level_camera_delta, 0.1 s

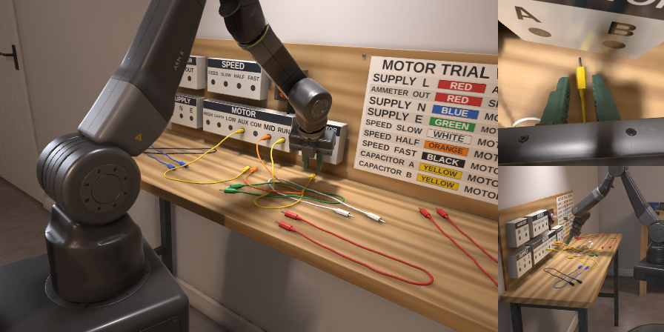R 192 318 909, 20 86 47, 92 0 -38, 24. Base. Camera 1187, 2 34 94, 100 -5 0

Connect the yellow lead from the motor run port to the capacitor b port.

R502523507506500498500 B500500500
